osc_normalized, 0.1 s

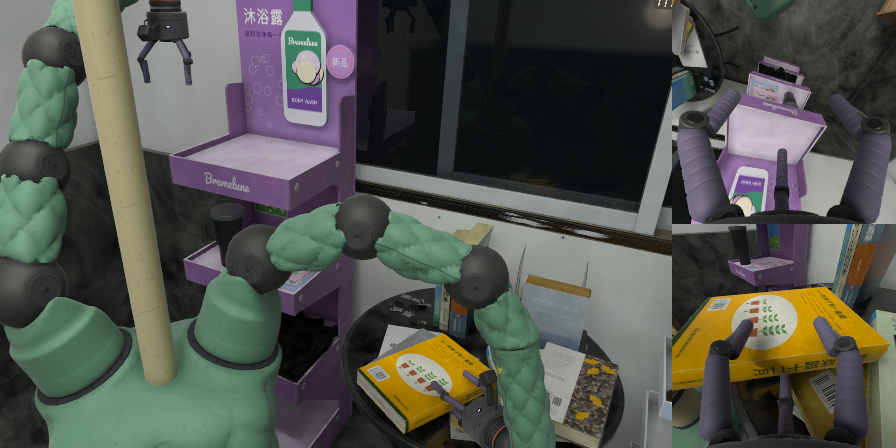R -11 -550 100, 98 14 -14, 19 -85 49, 76. L 490 -72 660, 0 0 -100, 0 100 0, 102. Camera -766 -97 875, 87 -24 -42, -27 -96 0

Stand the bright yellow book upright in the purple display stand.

[0.010, -0.001, 0.001, 0.000, 0.000, 0.000, -0.50, 0.000, 0.000, 0.000, 0.000, 0.000, 0.000, -1.00]
